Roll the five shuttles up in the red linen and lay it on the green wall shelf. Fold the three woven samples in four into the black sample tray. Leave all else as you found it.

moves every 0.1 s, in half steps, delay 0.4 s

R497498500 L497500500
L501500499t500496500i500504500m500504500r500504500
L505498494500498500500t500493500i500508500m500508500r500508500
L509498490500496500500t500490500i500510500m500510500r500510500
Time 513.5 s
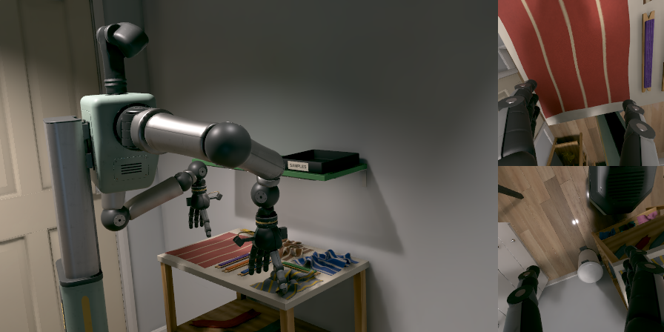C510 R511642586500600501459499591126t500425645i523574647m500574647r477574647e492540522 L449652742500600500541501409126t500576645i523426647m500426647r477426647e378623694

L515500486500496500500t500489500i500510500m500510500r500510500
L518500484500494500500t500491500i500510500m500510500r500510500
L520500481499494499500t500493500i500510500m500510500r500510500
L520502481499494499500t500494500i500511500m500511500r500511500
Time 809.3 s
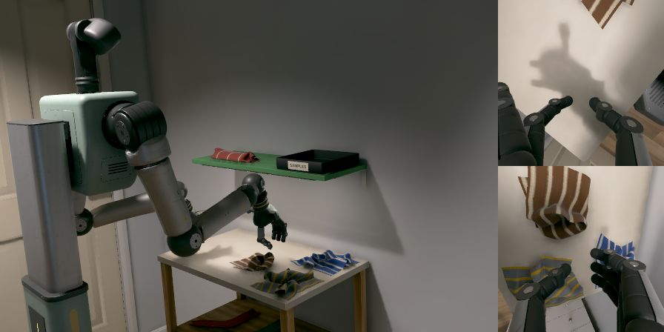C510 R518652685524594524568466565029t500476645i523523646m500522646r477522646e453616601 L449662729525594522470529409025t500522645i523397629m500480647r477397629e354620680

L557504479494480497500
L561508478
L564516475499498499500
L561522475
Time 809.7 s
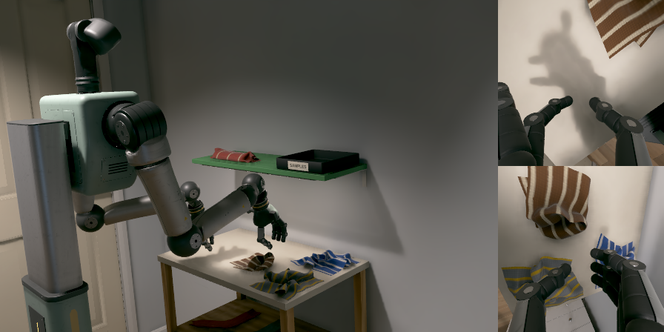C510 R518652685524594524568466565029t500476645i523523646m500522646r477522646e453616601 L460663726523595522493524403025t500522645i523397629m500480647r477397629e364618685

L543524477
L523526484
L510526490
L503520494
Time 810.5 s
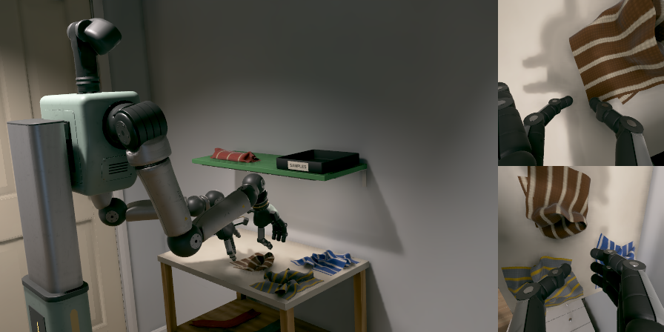C510 R518652684524594524568466565029t500476645i523523646m500522646r477522646e453616601 L480672718522595521500522402025t500522645i523397629m500480647r477397629e380615684

L501500482
L501500482t500503501
L501500482
L502500480t500504501
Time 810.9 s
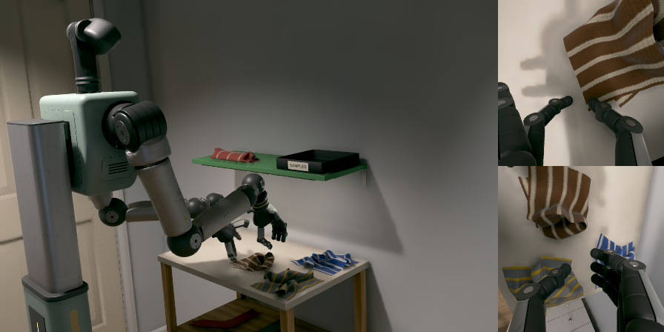C510 R518652684524594524568466565029t500476645i523523646m500522646r477522646e453616601 L480673716522595521500521402023t500520644i523397629m500480647r477397629e380615683

L502500480
L501498482
L499498483t500505501
L499500486
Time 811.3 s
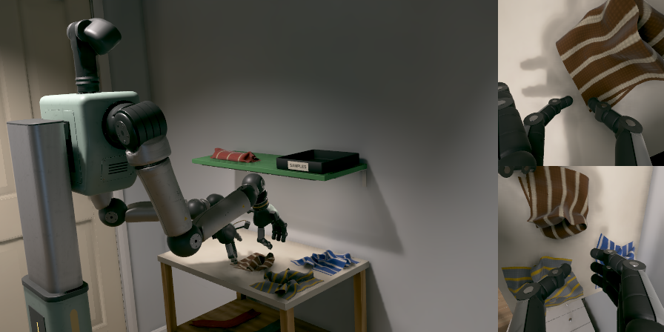C510 R518652684524594524568466565029t500476645i523523646m500522646r477522646e453616601 L481673712523595521500522402023t500520644i523397629m500480647r477397629e380615683

L500500492
L498500493
L498500496
hold
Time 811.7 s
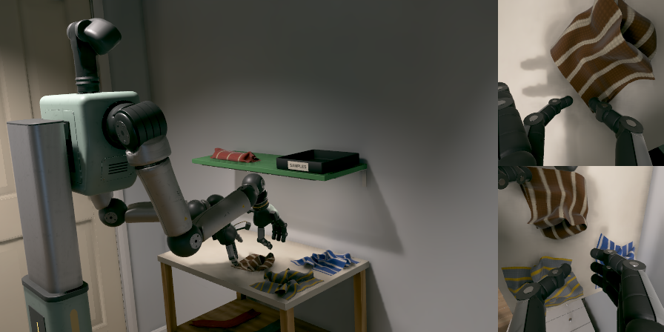C510 R518652684524594524568466565029t500476645i523523646m500522646r477522646e453616601 L482673709522595521500522402024t500522645i523397629m500480647r477397629e380615682

L499500499t500503501
hold
hold
Le498498511
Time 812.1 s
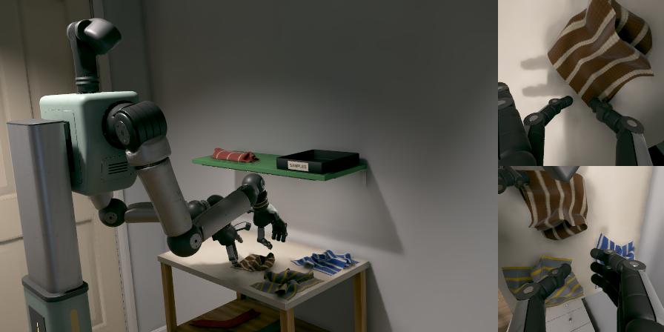C510 R518652684524594524568466565029t500476645i523523646m500522646r477522646e453616601 L482673708522595521500521402025t500522645i523397629m500480647r477397629e380615682

hold
Le496498519
hold
R501498493 L501498499e503498514
R505498483 L507496493t500502501
R510500468499500501500 L514494491503502500500
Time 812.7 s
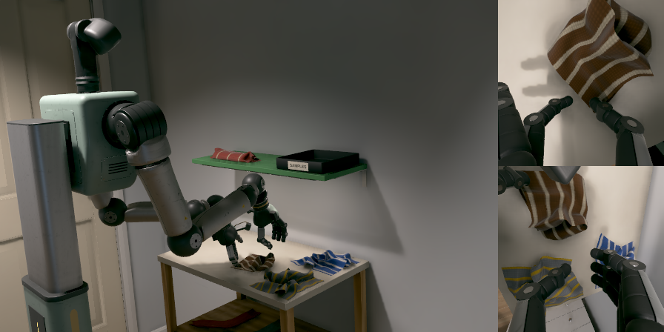C510 R518652684524594524568466565029t500476645i523523646m500522646r477522646e453616601 L482673707522595521500522402025t500522645i523397629m500480647r477397629e379615685

R515500457497500503500 L517494488503504500500
R516502450497500503500 L519492488503508500500t500499500
R516500450497500503500 L518494489504512501500t500498499
R518500451496500502500 L518496489504514501500
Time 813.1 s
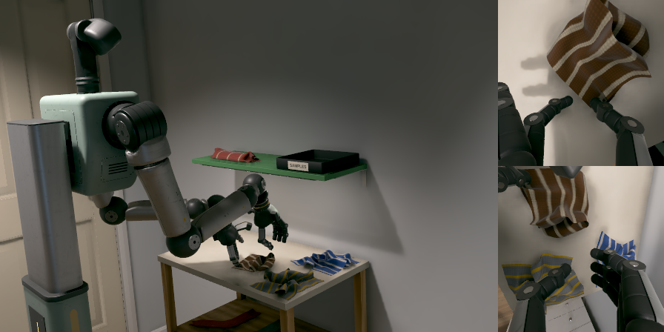C510 R519652681524594523569467565029t500476645i523523646m500522646r477522646e451617600 L483673706522595521499522403027t500524646i523397629m500480647r477397629e381614687

R518500451496500502500 L518496489504516501500
R518500448497500503500 L518496489504516501500
R519500450497500503500 L517496488506514503500
R517500455496502502500 L517496488506514503500
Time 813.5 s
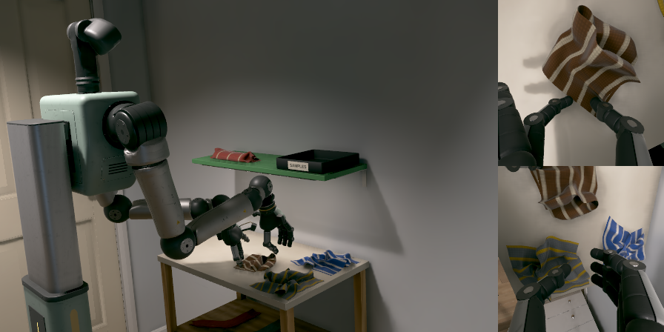C510 R523652670522595521569470566029t500476645i523523646m500522646r477522646e447618599 L488672704523595522491525404025t500523645i523397629m500480647r477397629e384613687

R514500461496502502500 L518496487504514501500
R509500470 L518498484503510500500
R505498480499500501500 L520498481
R502496489 L522496479
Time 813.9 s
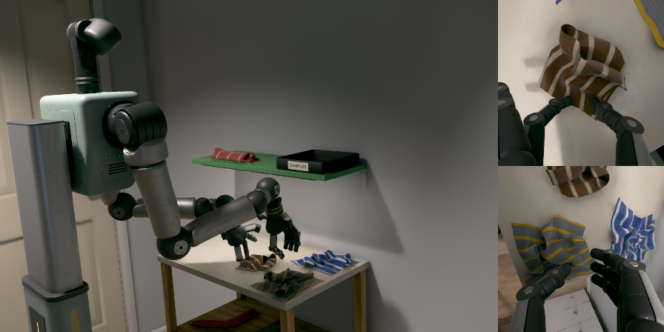C510 R527653659520596519570473566029t500476645i523523646m500522646r477522646e445618600 L492671702524594523479529406025t500522645i523397629m500480647r477397629e388611688

L522496479500500500500
L520498481
L518498481
R497498500 L512498484
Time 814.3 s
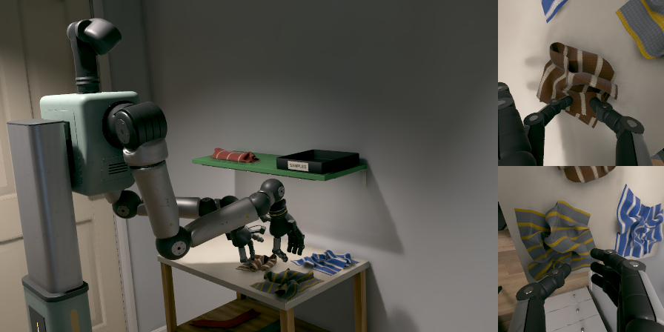C510 R529653654519597518570474566029t500476645i523523646m500522646r477522646e444618601 L497671698525594524475530408025t500522645i523397629m500480647r477397629e393609687

L508496488
L507486493
L505472494
L501462496
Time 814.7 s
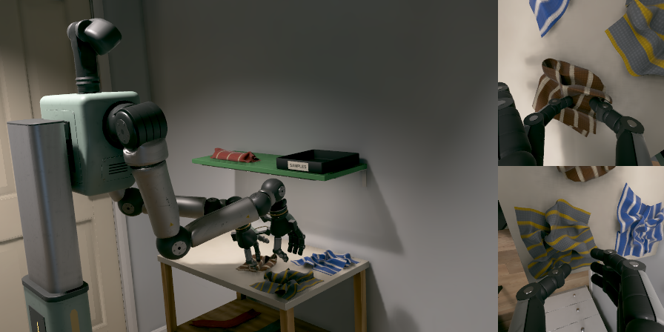C510 R529653654519597518570474566029t500476645i523523646m500522646r477522646e445618601 L502671694525594524475530408025t500522645i523397629m500480647r477397629e397607684

L497456497
L486458509
R497498500 L472460521
L457466534
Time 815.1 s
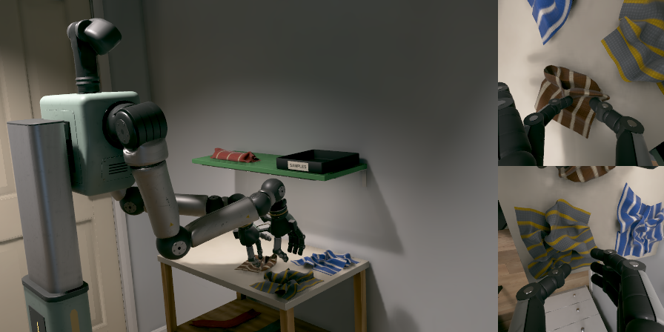C510 R529653654519597518570474566029t500476645i523523646m500522646r477522646e445618601 L503666692525594524475530408025t500522645i523397629m500480647r477397629e399606684

L444472546
L435478549
L435484549
L441488546
